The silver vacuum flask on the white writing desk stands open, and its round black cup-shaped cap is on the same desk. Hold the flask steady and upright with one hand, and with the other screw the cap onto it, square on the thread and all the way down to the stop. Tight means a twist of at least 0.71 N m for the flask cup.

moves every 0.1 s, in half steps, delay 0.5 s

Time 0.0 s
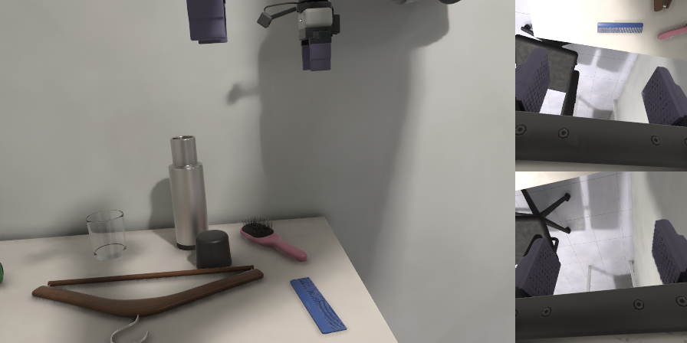C515 R529509480500600500496500600094e606463509 L485496391500600500496500600094e522457319

hold
R493500491500500504500 L496504496500504500500
R480500478497498508500 L489512487500508500500
R460498456494494516500 L475522469500516500500
R440496434492492523500 L462530456500526500500
R429494421491492529500 L455530445500532500500
R428492417489492531500 L451524443500534500500
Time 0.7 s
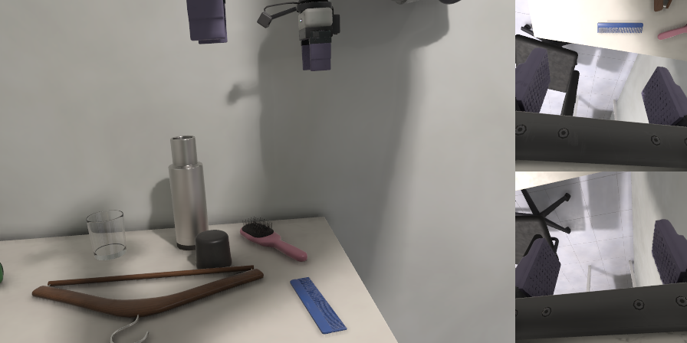C515 R529509480499600500496500600094e606463509 L485497391500600500497500600094e522456318

R428490417489490531500 L450518441500534500500
R428488417489490531500 L452512441500534500500
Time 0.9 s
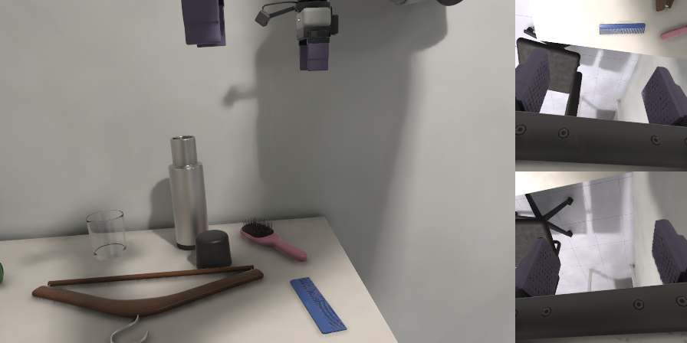C515 R525509476494600498494502600094e604465507 L483499388500600500502500600094e522456317

R428488417491492531500 L451504443500534500500
R428486417489492531500 L453500445500534500500
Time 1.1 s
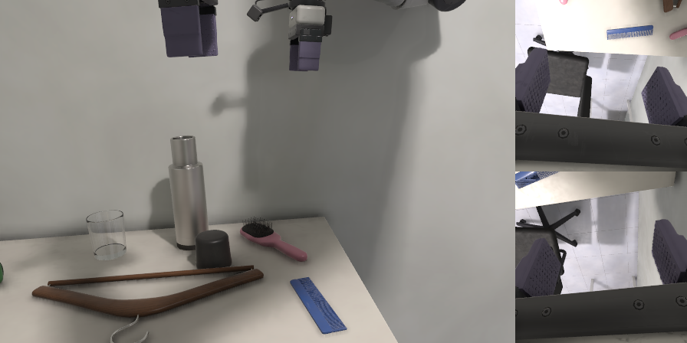C515 R518509468484599494491504599094e600469502 L478502383500600500514500599094e521454314

R428486419489490531500 L457498450500534502500
R425486420489490533500 L460498454500534502500
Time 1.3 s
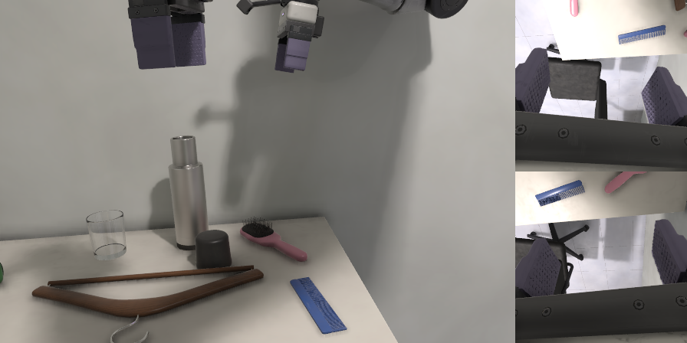C515 R510508459474596490487507599094e596473497 L473504377500600500526500597094e520452310

R431488427491492531500 L468500461500532500500
R436490435491492527500 L473500469500528500500
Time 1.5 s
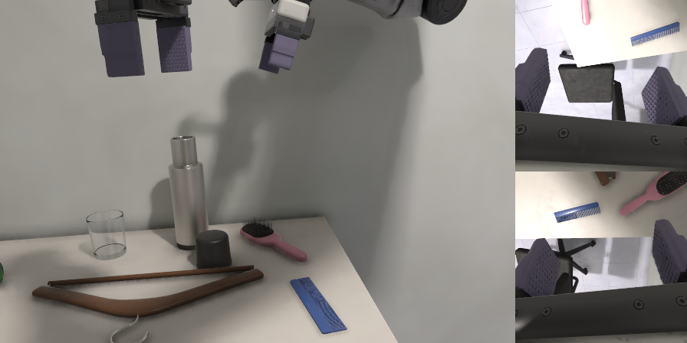C515 R503506450464592485483509598094e592477492 L468505370501600500538500593094e519450308

R450494453492494519500 L484502480500520500500
R467496471495496514500 L489500489500512500500
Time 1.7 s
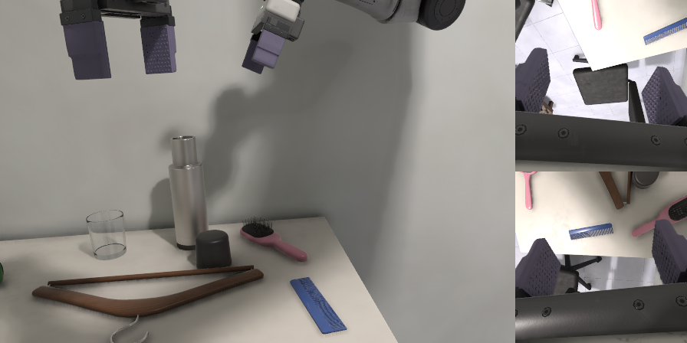C515 R495505441454587480478511597094e588479487 L463505365500600500549500587094e518448306

R485498484497498508500 L495500493500506500500
R494500495 L498500498
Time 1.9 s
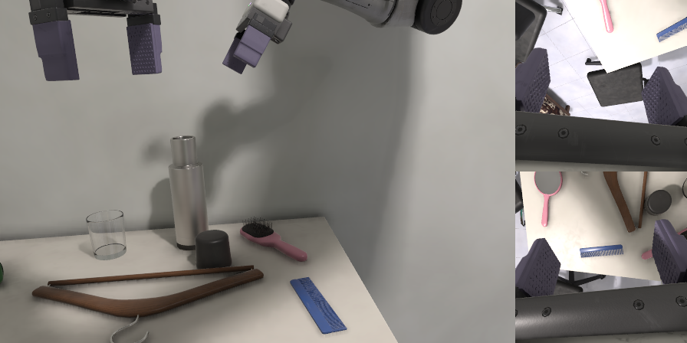C515 R486503431444579475473511596094e584482481 L459505360500600500561500579094e517446304

hold
hold
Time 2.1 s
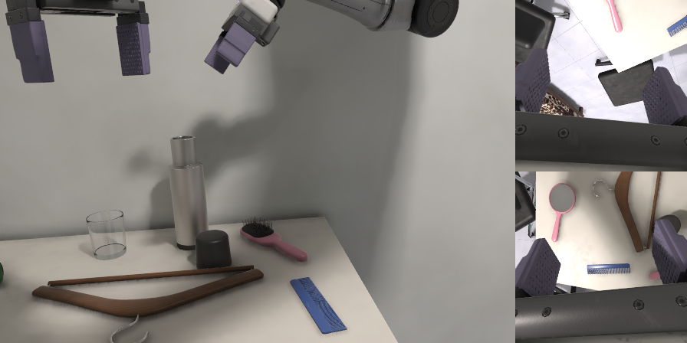C515 R481503427440575472471512595094e581483478 L458505358500600500565500576094e517445304

hold
B500500497
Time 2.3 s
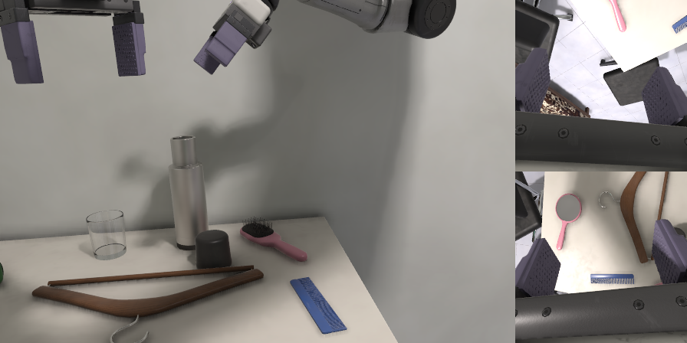C515 R480503425438573471469512594094e580483476 L457505357500600500567500574094e517444303

B500500488
B500500476
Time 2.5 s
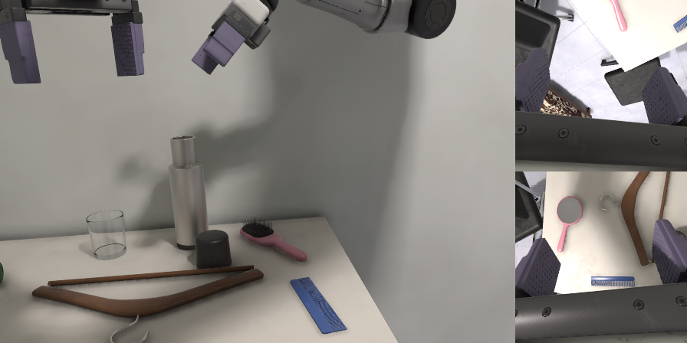C515 R479503425438572471469512594094e580483476 L457505357500600500567500574094e517444303

B500500464
B500500453
B500500443
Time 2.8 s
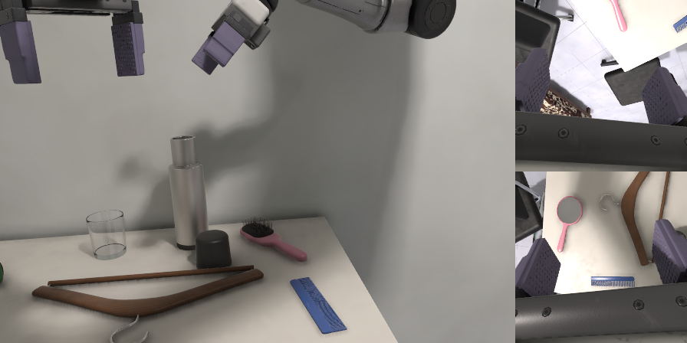C515 R480503426438572471470512595094e580483476 L457505357500600500568500574094e516444304

B500500434
B500500428
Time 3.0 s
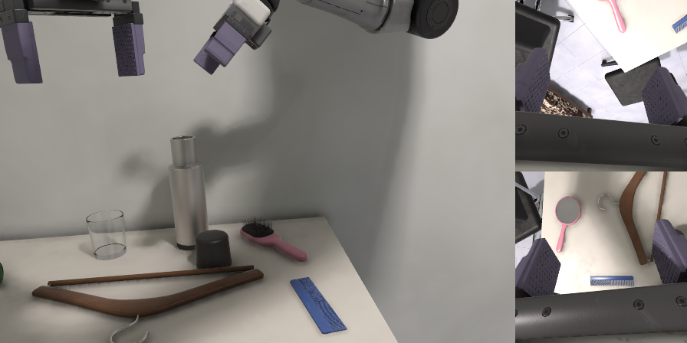C515 R481503429437572473473512595094e583483477 L456505362500600500570500572094e514444306

B500500423
B500500421
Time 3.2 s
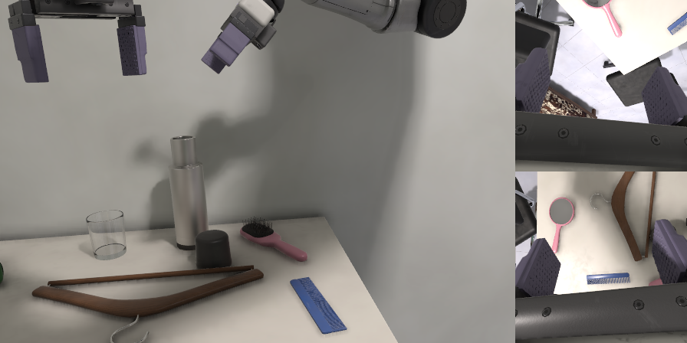C515 R483503437435572477479512597094e588483478 L454505371500600500574500567094e508444312

B500500419
B500500420
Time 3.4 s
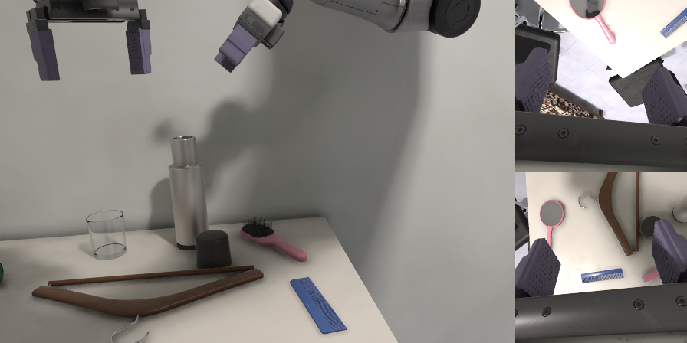C515 R488503447433572483488512599094e596483478 L453505385500600500580500560094e501444321

B500500423
B500500428
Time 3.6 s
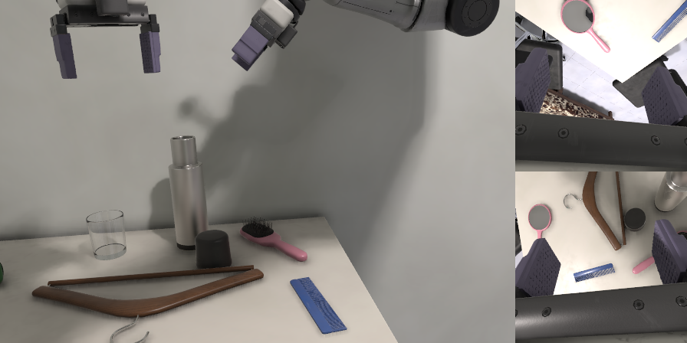C515 R495503459432572491499512599094e606483478 L453505401500600500586500550094e494444332

B500500435
B500500443
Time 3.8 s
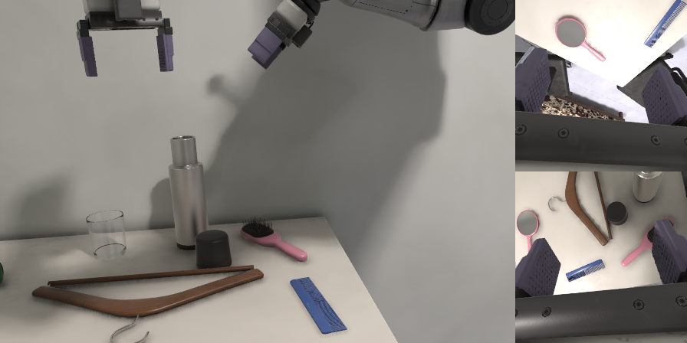C515 R504503471431572499511512599094e616483476 L455505418500600500592500540094e488444344

B500500453
B500500464
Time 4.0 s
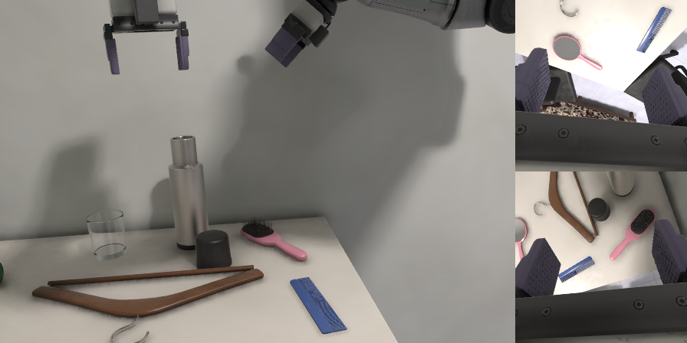C515 R513503481431572507522512597094e626483474 L459505434500600500596500529094e483444357

B500500476
B500500488
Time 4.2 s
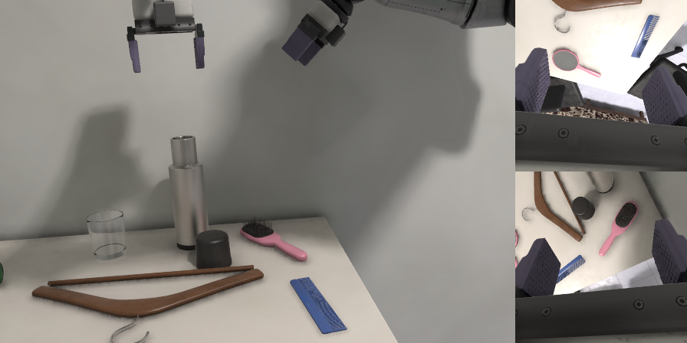C515 R523503489432572513532512594094e634483470 L464505447500600500598500519094e480444369

hold
hold
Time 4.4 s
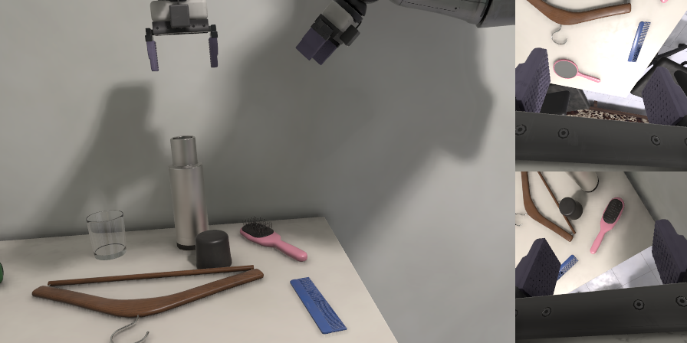C515 R530503494434572518538512592094e639483467 L469505457500600500599500512094e479444377

hold
hold
